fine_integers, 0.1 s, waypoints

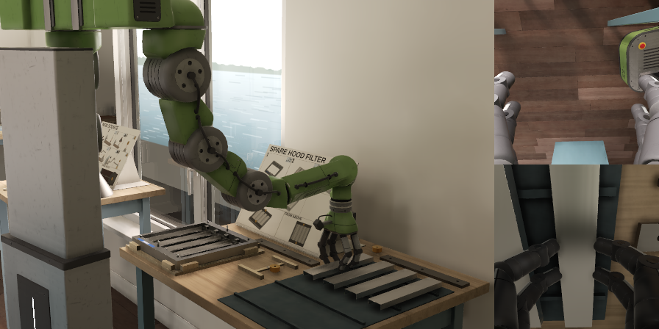R 559 -291 23, 0 0 -100, 17 99 0, 33, tips 18 -24 146, 18 25 146, -18 25 146, -18 -25 146. L 270 552 148, 0 0 -100, -23 -97 0, 126, tips 18 74 147, 18 -74 147, -18 -74 147, -18 74 147. Base. Camera -784 -1225 626, 71 68 -20, 69 -73 0
55872,-29140,2325,-2699,-31298,-11,3347,1845,-2430,14582,1842,2517,14596,-1842,2506,14573,-1842,-2451,14580,26967,55212,14845,-31194,3642,-15,12610,1843,7399,14658,1842,-7408,14654,-1842,-7407,14654,-1842,7406,14655,0,0,0

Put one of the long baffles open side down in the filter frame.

55873,-29120,2562,-2593,-31260,19,1885,1844,-91,13572,1842,-933,12978,-1842,-887,13085,-1842,924,13090,27012,55204,14833,-31224,3546,19,12610,1843,7402,14656,1842,-7409,14653,-1842,-7409,14653,-1842,7409,14653,30,-5,3
